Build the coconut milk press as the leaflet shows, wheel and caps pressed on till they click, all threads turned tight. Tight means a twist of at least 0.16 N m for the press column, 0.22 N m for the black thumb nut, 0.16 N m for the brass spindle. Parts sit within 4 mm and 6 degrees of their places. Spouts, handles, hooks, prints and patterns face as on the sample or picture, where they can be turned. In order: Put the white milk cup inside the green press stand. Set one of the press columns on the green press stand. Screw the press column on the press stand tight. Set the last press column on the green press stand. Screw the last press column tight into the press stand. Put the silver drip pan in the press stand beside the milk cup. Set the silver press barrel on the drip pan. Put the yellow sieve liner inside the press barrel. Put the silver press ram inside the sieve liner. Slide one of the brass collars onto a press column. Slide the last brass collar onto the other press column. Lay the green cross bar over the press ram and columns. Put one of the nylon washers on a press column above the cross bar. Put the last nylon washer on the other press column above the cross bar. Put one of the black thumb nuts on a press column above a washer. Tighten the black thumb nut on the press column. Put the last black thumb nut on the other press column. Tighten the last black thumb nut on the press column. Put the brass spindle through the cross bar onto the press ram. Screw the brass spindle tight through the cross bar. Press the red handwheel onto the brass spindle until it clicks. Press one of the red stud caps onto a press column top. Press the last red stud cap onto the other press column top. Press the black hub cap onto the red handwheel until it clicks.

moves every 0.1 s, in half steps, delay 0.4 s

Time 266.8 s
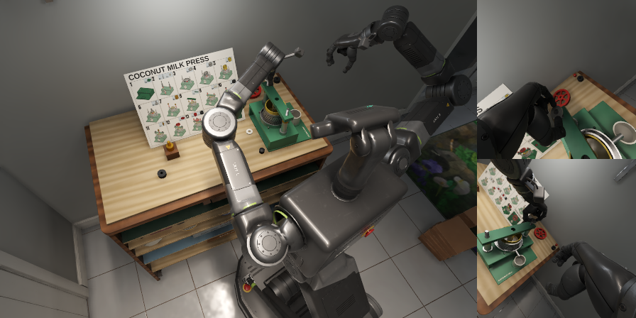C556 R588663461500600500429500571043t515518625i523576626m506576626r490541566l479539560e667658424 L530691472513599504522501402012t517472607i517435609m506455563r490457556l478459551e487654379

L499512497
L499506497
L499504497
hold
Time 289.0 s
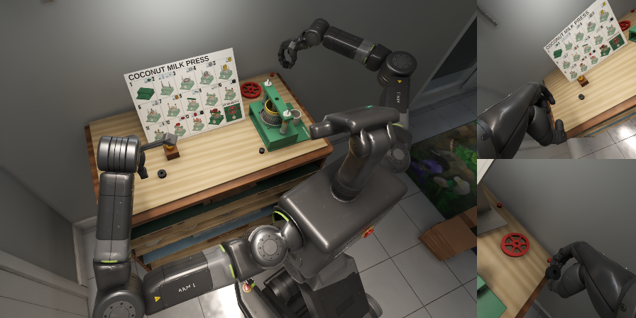C556 R553700510500600501435500576025t514525624i525565626m507565625r490543556l478542551e632656445 L437663356500600500541500409021t517478607i517428608m506457574r490460566l478461560e442663273

R498482441498434499500
R498482438498432499500
R495484434498430499500
R495486434498428499500e481500505
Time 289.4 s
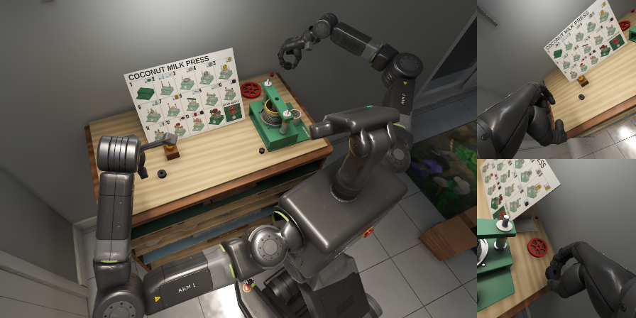C556 R552694500500600501409500541025t514525624i525565626m507565625r490543556l478542551e635656444 L437663356500600500541500409021t517478607i517428608m506457574r490460566l478461560e442663272

R494486433498428499500e473494507
R495486434500430500500e469494509
R495486434500430500500e467494508
R495486434498430499500
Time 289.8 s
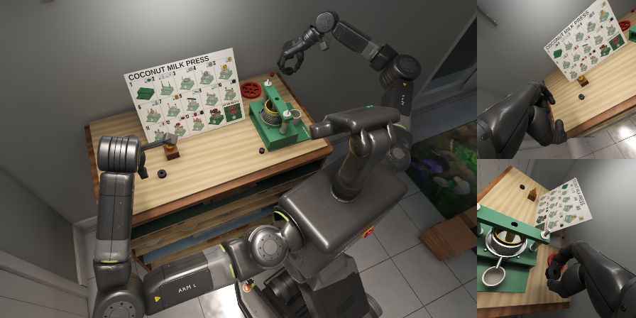C556 R551690484500600501401501485025t515525624i524565626m506565625r490543556l478542551e633658445 L437663356500600500541500409021t517478607i517428608m506457574r490460566l478461560e442663272

R495484434498428499500
R495486434499428497500
R494486433499430497500
R494486429498430499500e456488504
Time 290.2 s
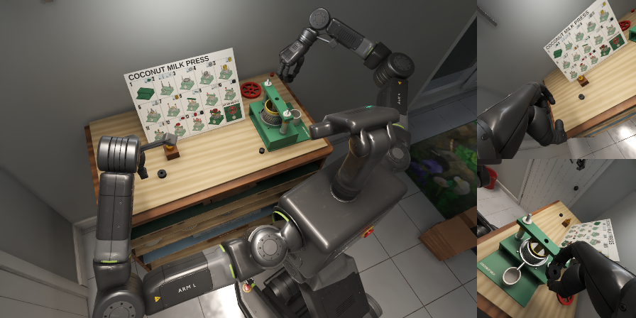C556 R550687470500600501423500437025t515525624i524565626m506565625r490543556l478542551e627657447 L437663356500600500541500409021t517478607i517428608m506457574r490460566l478461560e442663273

R494484417500434500500e464488502
R495482408500440500500e467490501
R496486414498460499500e479490499
R497492428498480499500
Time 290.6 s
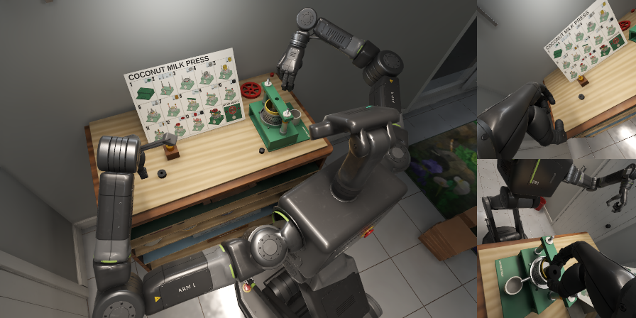C556 R548684456500600500466500406025t515525624i524565626m506565625r490543556l478542551e617656448 L437663356500600500541500409021t517478607i517428608m506457574r490460566l478461560e442663273

R498500452500492500500
R500508477
hold
hold
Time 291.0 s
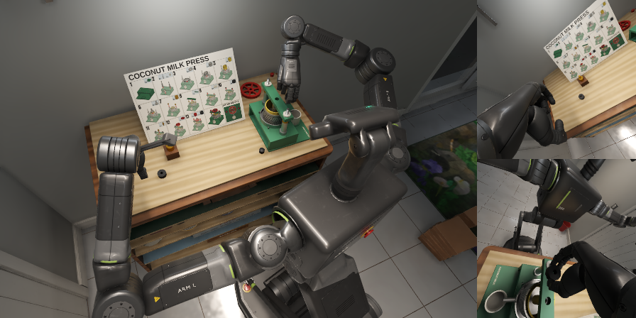C556 R547681439500600501502501400025t515525624i524565626m506565625r490543556l478542551e613654448 L436663355500600500541500409021t517478607i517428608m506457574r490460566l478461560e442663272

hold
R503498499
hold
hold
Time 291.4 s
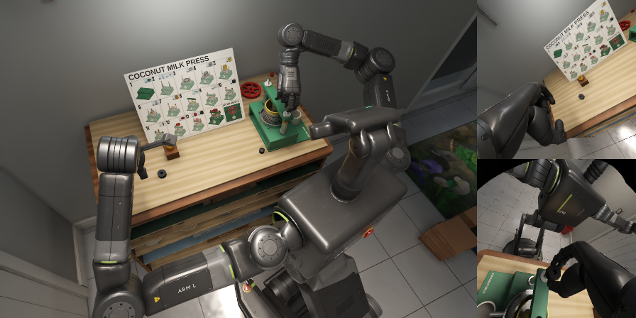C556 R546682432500600501505501400025t515525624i524565626m506565625r490543556l478542551e613654448 L436663355500600500541500409021t517478607i517428608m506457574r490460566l478461560e442663272

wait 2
R500504500498500499500
R500510500
R500512500499500497500
R500510500
R500508500
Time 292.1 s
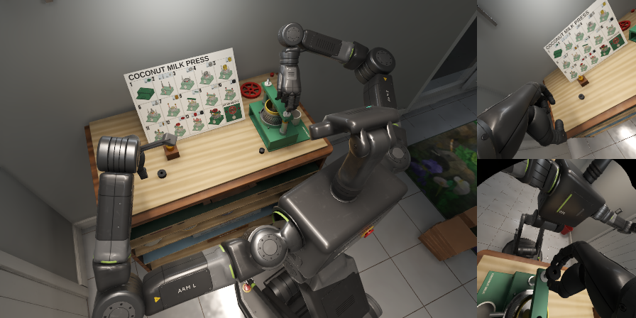C556 R546682433500600501505501400025t515525624i524565626m506565625r490543556l478542551e613654448 L436663356500600500541500409021t517478607i517428608m506457574r490460566l478461560e442663272

R503506499
R503504499
hold
hold
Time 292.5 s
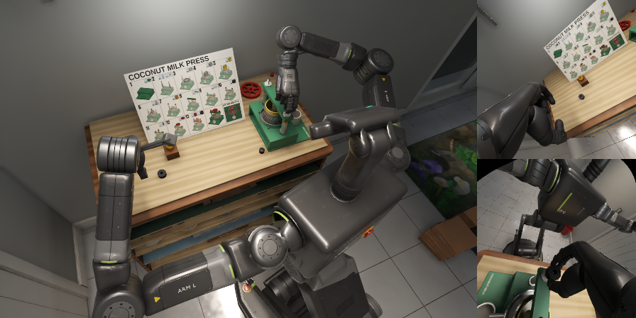C556 R545685432502600500505500400025t515525624i524565626m506565625r490543556l478542551e612655448 L436663356500600500541500409021t517478607i517428608m506457574r490460566l478461560e442663272

hold
hold
R503506499
R503514499
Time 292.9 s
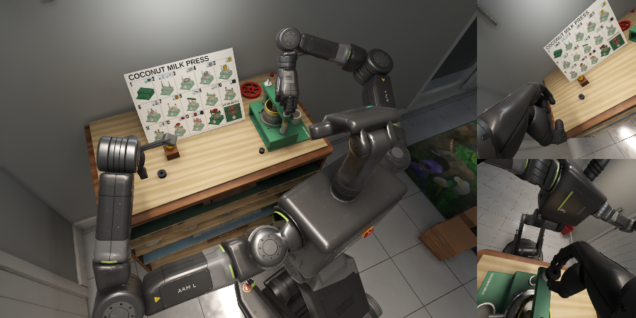C556 R545686432502600500505500400025t515525624i524565626m506565625r490543556l478542551e612656449 L436663356500600500541500409021t517478607i517428608m506457574r490460566l478461560e442663272

R503516502
R503512502
R503508499t501521494
R501506498
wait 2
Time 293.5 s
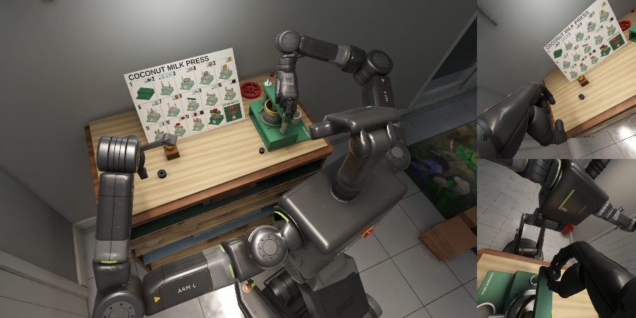C556 R545688433502600500505500400025t515525624i524565626m506565625r490543556l478542551e613657449 L436663356500600500541500409021t517478607i517428608m506457574r490460566l478461560e442663272

R502500501
hold
hold
R503500502499512502500t502522493i498487496
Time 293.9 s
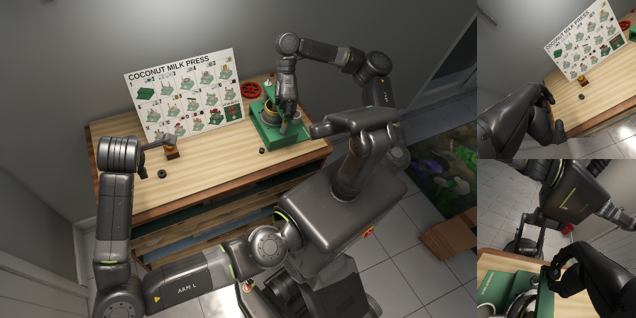C556 R545690432502600500505500400025t514525624i524565626m506565625r490543556l478542551e613658449 L437663355500600500541500409021t517478607i517428608m506457574r490460566l478461560e442663272

R504500500500528504500t502523493e533494496
R506500501501560503500 Le502498497
R504500500502592501500
R504500500500606500500
R503500502500610500500
R503500502500610500500e584492469
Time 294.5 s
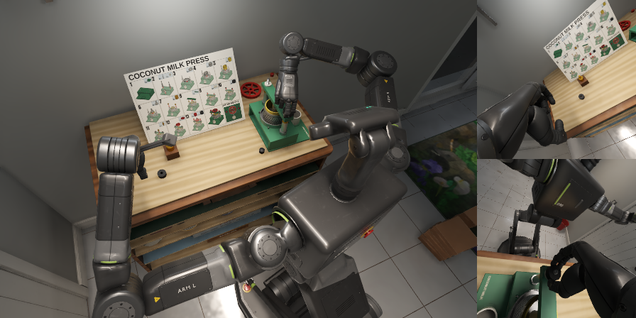C556 R546690433500600500481500402025t513525624i524565626m506566625r490543556l478542551e620657448 L436664355500600499541499409021t517478607i517428608m506457574r490460566l478461560e442663272

R504500500500610500500t505522494
R504500500499602502500e556478468
R504500500500596500500
R504500500500592500500
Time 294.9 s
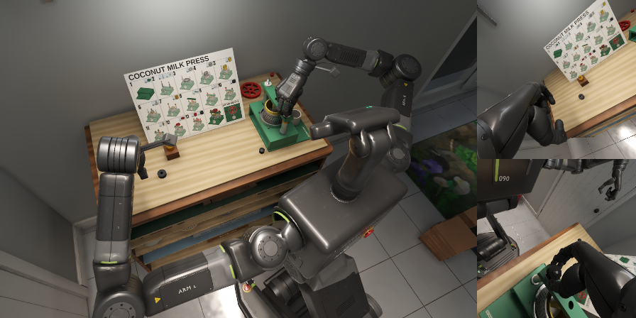C556 R546690432501600500422501437025t512526624i524565626m506566625r490543556l478542551e635657445 L437663355500600500541500409021t517478607i517428608m506457574r490460566l478461560e442663272

R504500500500592500500
R504500498501594498500e478456498
R504500498501596498500
R503500499501600498500
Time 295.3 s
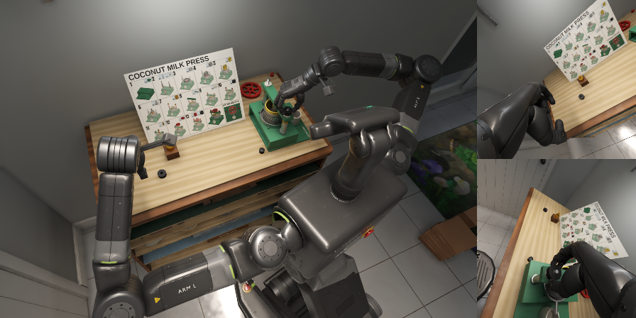C556 R546690432500600499401500515025t513526624i524565626m506566625r490543556l478542551e647652438 L436663355500600500541500409021t517478607i517428608m506457574r490460566l478461560e442663272

R503500499501606498500e407426503
R504500498501610498500t505521494m500488496e393416492
R504500498501612498500e385418482
R503500499499608497500
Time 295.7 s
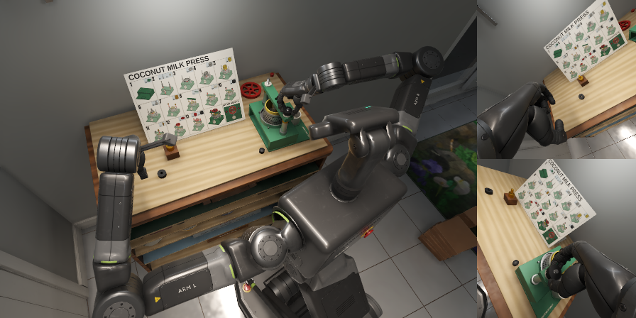C556 R546690433500600499434501575025t513526624i524565626m506566625r490543556l478542551e638642438 L437663356500600500541500409021t517478607i517428608m506457574r490460566l478461560e442663272

R501500498499596497500e405450476
R502500497499580497500e425450466
R504500498501546498500
R504500498501518498500
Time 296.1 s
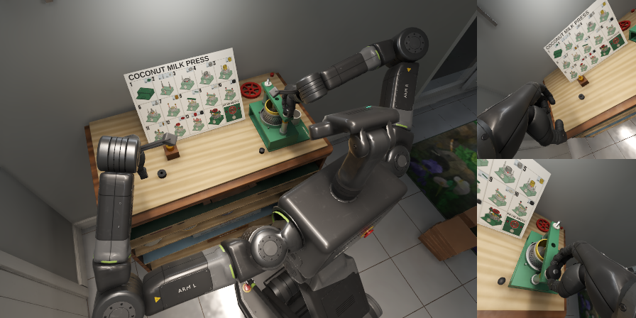C556 R546690433499600500499500600025t514526624i524565626m506566626r490543556l478542551e622629437 L436663356500600500541500409021t517478607i517428608m506457574r490460566l478461560e442663272

hold
hold
R503500499498496499500t503517496i499490497m499491497
R503500499498490499500t501506499i500497499m500497499
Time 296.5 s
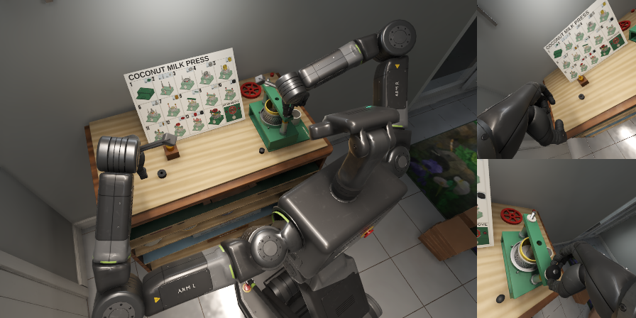C556 R546690433500600500545500589025t515526624i524565626m506566626r490543556l478542551e607620432 L436663355500600500541500409021t517478607i517428608m506457574r490460566l478461560e442663272

R503500499500476500500t500499500i500501500m500501500
R501500498500458500500i499501500m500502500
R503500499500432500500t499498500i499501500m500502500e559518510
R502500501500412500500t499498500i500501500m500502500
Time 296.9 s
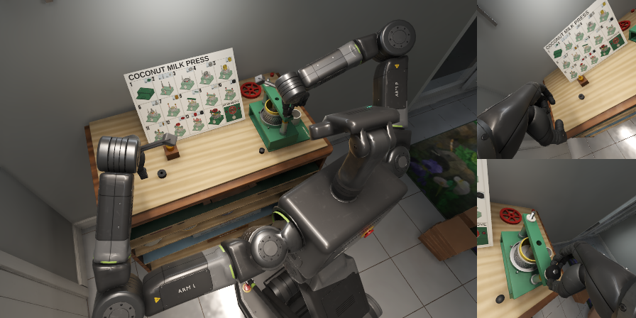C556 R546690432500600500543500590026t515525624i525566626m506566626r490543556l478542551e607620432 L436663355500600500541500409021t517478607i517428608m506457574r490460566l478461560e442663272

R502500501499402502500t499496500i500505500m500505500r500499501l500499501
R503498499499400502500t500498500i500505499r500497503e606562514
R504498500500400500500i500503499r500498506l500499504
R503498502500400500500i500500499m500500499r500499504l500499504
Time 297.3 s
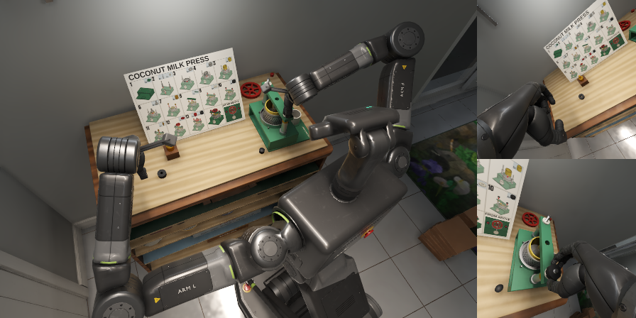C556 R546690432501600500506500600030t515524624i524569626m506568626r490543556l478542551e614622433 L436664355500600500541500409021t517478607i517428608m506457574r490460566l478461560e442663272

R502500504499404502500r500500503l501499506e574566498
R501500503499408502500m500499500r500500502
R502500501500410500500r500500502l501499504
R501500503500410500500t500501500r500500502l500500502
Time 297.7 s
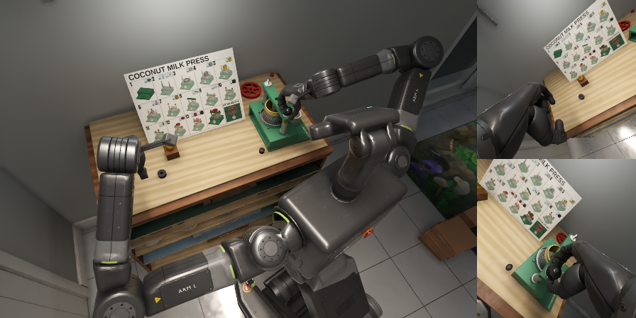C556 R546690432501600500430501571037t515521624i524573625m506573626r490540561l478540554e640639436 L437663355500600500541500409021t517478607i517428608m506457574r490460566l478461560e442663272

R501498503499408502500r500500502e490552520
R501498503499402502500r500500502l500500501
R501502503500400500500r500500502
R499500502502398501500
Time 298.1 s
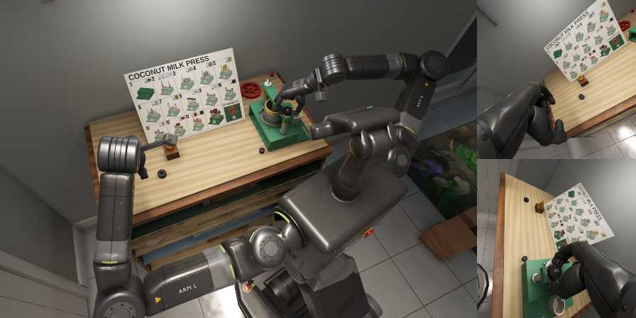C556 R546690432501600500401501511036t515521624i524572625m506572625r490540563l479539559e647649437 L437663355500600500541500409021t517478607i517428608m506457574r490460566l478461560e442663272

R500500500499400502500
R500498500500402500500
R500498500500400500500e412496522
R500500500500398500500
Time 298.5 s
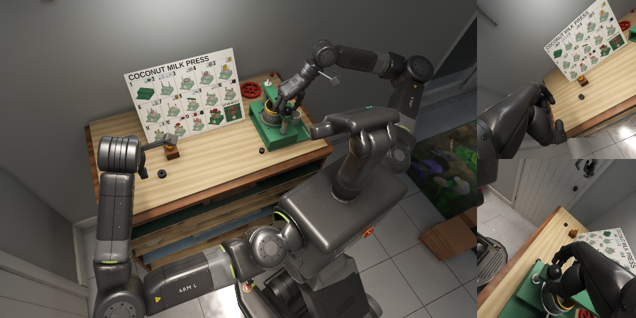C556 R546690433501600500414501449035t515522624i524572625m506572625r490540565l478539560e642656441 L437663356500600500541500409021t517478607i517428608m506457574r490460566l478461560e442663272

R500500500502400501500e412490510
R500500500502400501500
R502498501500408500500e423490500
R502500501501422498500e439472493
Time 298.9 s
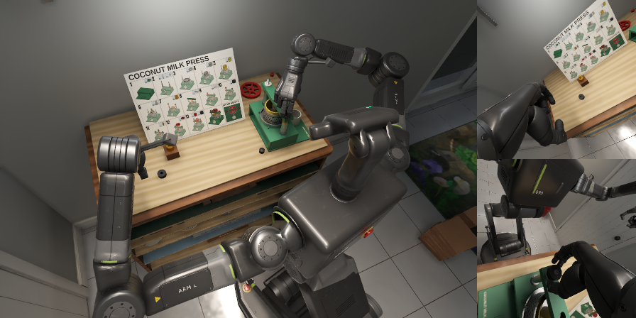C556 R546690433500600499480499402035t515522624i524572625m506572625r490540566l479539560e621657448 L437663356500600500541500409021t517478607i517428608m506457574r490460566l478461560e442663272

R502498501503448499500e464462490
R504498500502476501500
hold
R504498500
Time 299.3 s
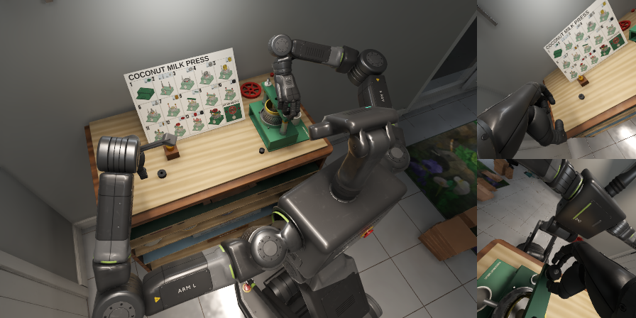C556 R545690433500600499546499411035t515522624i524572625m506572625r490540566l479539560e605654448 L436663356500600500541500409021t517478607i517428608m506457574r490460566l478461560e442663272

Ri500501501m500499500
R501498498500504500500t500505500i500496501m500495500
R501498498500508500500m500495500
R503500499500518500500t500505500i500493500m500495500
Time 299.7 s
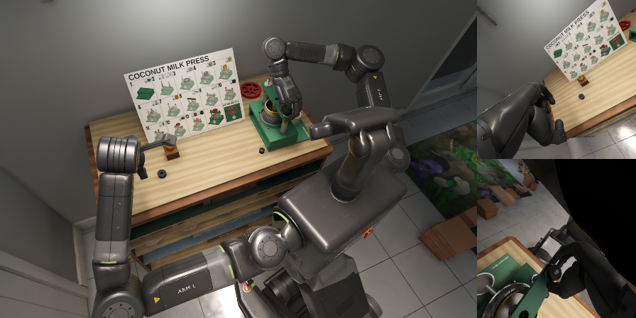C556 R546690433500600500555500416035t515522624i524572625m506572625r490540566l479539560e604652448 L437663356500600500541500409021t517478607i517428608m506457574r490460566l478461560e442663272

R503500499500534500500t500499500i500493500m500494500
R504500500500558500500i500493500m500499500e539496500
R504500500500582500500t501507499i499496499m500497499
R503500502502594501500t502516496i498493497m500494497r500500498l500500498e580498495
